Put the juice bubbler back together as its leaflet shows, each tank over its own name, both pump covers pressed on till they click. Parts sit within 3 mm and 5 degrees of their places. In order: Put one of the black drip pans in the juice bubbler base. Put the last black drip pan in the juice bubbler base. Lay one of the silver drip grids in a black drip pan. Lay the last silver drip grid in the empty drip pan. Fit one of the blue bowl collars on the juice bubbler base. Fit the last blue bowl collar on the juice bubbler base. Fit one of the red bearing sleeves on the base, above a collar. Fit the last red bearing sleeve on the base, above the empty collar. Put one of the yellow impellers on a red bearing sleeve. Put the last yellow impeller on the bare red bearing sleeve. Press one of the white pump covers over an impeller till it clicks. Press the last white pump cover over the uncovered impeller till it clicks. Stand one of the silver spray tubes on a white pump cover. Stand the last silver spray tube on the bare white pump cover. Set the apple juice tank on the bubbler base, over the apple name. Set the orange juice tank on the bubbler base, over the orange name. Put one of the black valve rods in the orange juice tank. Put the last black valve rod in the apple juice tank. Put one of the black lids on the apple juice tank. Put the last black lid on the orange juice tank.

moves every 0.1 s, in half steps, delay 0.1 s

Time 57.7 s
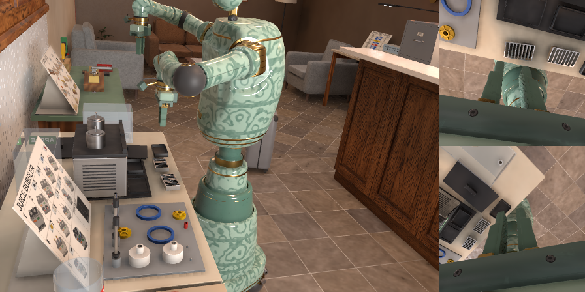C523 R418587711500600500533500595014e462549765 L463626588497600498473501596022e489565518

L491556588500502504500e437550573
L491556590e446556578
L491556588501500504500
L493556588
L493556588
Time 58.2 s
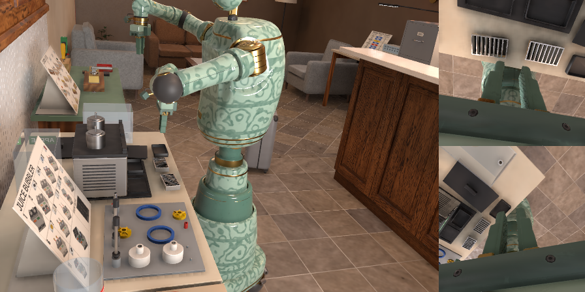C523 R418587711500600500533500595014e462548765 L460641611495600498473501596022e472577539

L493556588500500502500
L493556590500500504500
L493552590e493550588
L493552588
L495554588
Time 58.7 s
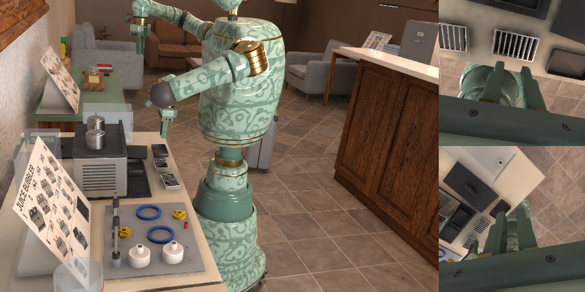C523 R418587711500600500533500595014e462549765 L458656635494600497473501596022e465590564

L495556586501500504500
L494558584
L495558576
L496556550
L497552522
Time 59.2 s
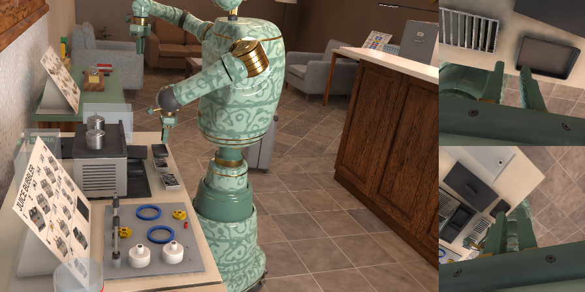C523 R418587711500600500533500595014e462549766 L457672657493600497473501596022e469600588

L499532506
L500510500
L500500498500500502500
L498500498
L498504500
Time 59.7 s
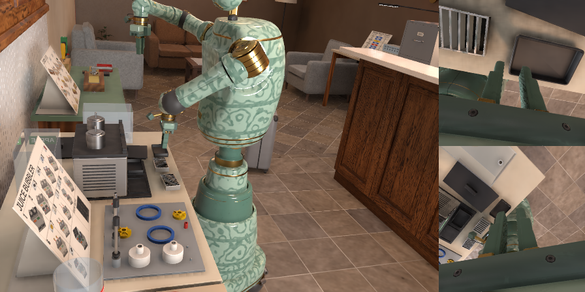C523 R418587711500600500533500595014e463549766 L457678659492600497473501596022e472604592

L498524500
L498546500
L498550500
L500540498
L502522498
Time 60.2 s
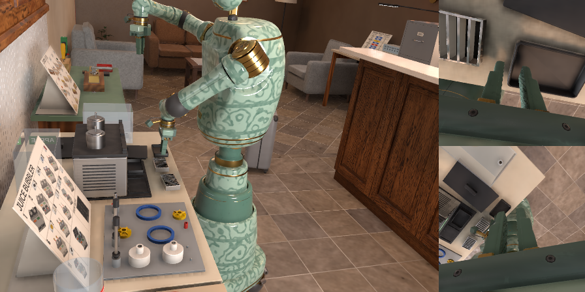C523 R418587711500600500533500595014e463549766 L456687659492600497473501596022e475607594

hold
L500500500
hold
L500498500500500500478
L500498500
hold
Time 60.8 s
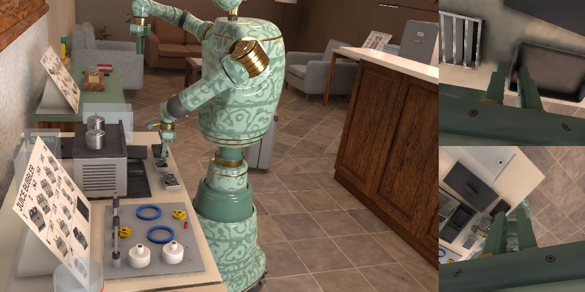C523 R418587711500600500533500595014e463549766 L456689659492600497473501596003e476608595

hold
L500496498
L501478492
L500458480
L496452449
L493454423500500500500
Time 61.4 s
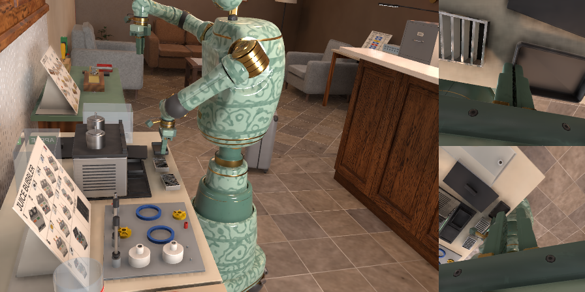C523 R418587711500600500533500595014e463549766 L456683656491600497473500596002e473606587

L493460408500498502500e480474403
L494466405500498502500e488472404
L492470402500500502500e498472403
L490474402500500502500
L490480400500500502500
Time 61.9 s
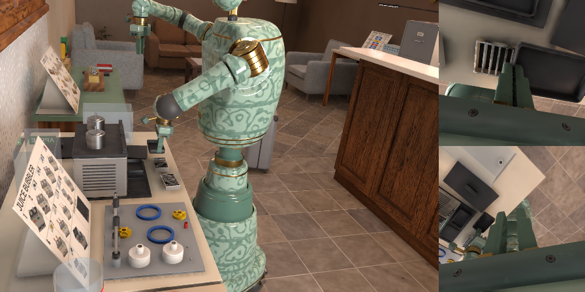C523 R418587711500600500533500595014e463549766 L454674634489599498473499596002e471600566

L490488400500500504500
L490496398
L490500398500498502500
L488504400501498504500
L490506402
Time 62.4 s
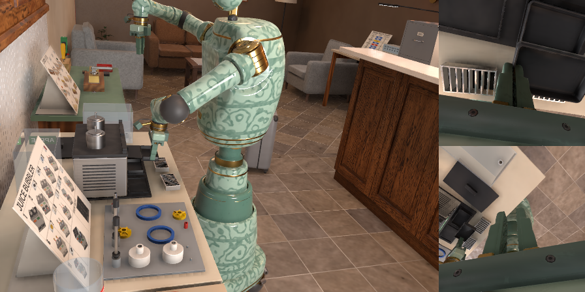C523 R418587711500600500533500595014e463549766 L451671603486599499472497596002e481593537

L490508402500500504500
L488510400500500504500
L490518404e544480451
L490526414e537486464
L494538447e524504487
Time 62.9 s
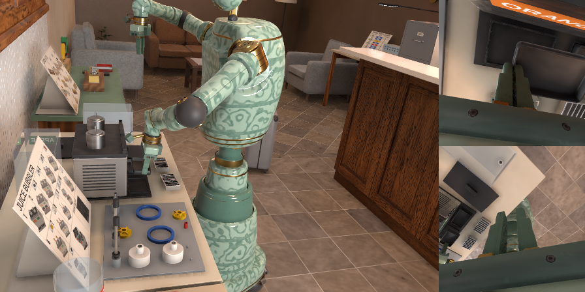C523 R419587711500600500533500595014e463549766 L448675577484599499472496596002e494589523

L500544482500498502500e510518503
L500528498
L500508500
hold
hold
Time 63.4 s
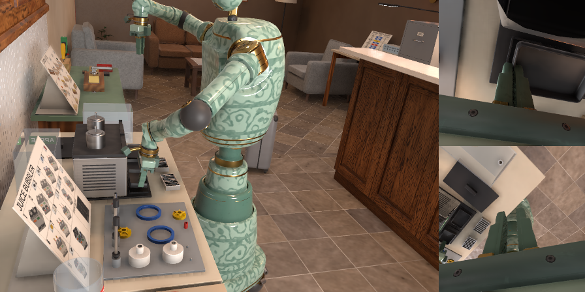C523 R418587711500600500533500595014e462549766 L448682572483599499472496596002e495591523

L500508500
L500516500502502498500
L500516502
L500512500
L504506499
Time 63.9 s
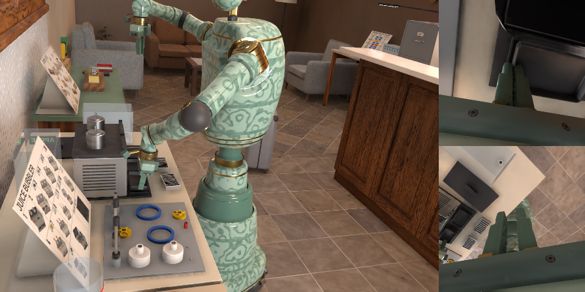C523 R418587711500600500533500595014e462549766 L448685573484599500473496596002e495593524

L511502495
hold
L504500499500500498500
L504504499497500492500
L504506499496500487500
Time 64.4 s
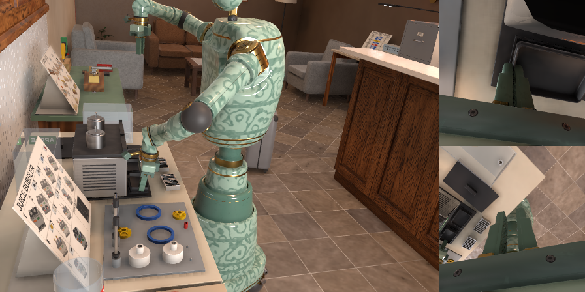C523 R418587711500600500533500595014e462549766 L449685572485599500473496596002e495593524

L502506500497500488500
L502506500499500492500
L502504500499500496500
hold
hold
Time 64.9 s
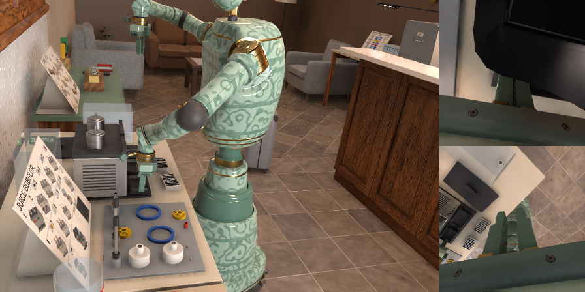C523 R418587711500600500533500595014e462549765 L449687572492600498472500596002e492593526

L504500500500500500512
hold
hold
hold
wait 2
L500478500
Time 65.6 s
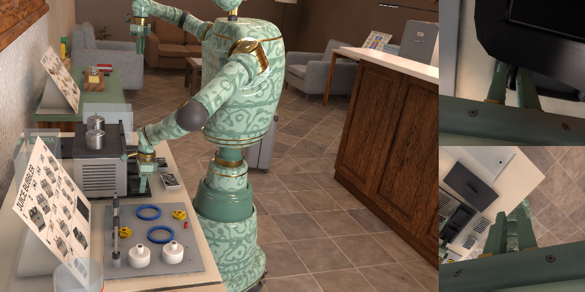C523 R418587711500600500533500595014e462549766 L449687572492600498472500596014e492593526

L505456505
L521446523500498498500
L539446541500494498540
L549454556500494500540
L556464565500494500540
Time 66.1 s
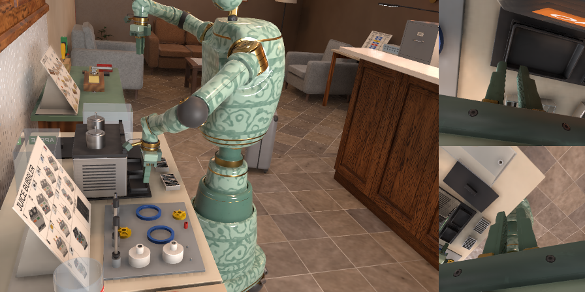C523 R418587711500600500533500595014e462549766 L453676577492600498470500596032e492589524

L562470568500494498540e479504520
L567478565500494498538
L565496558498494500500
L558518552500494500500
L538534533500496498500
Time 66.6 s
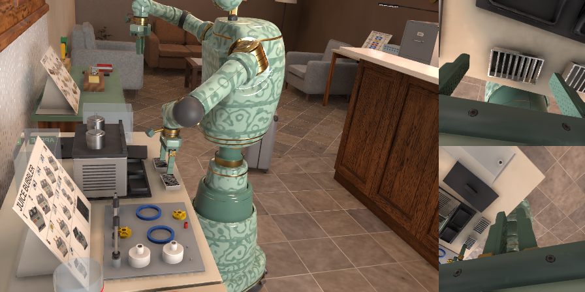C523 R418587711500600500533500595014e462549766 L470669594492600497465500594110e488592529

L515540512
L504528502
hold
hold
hold
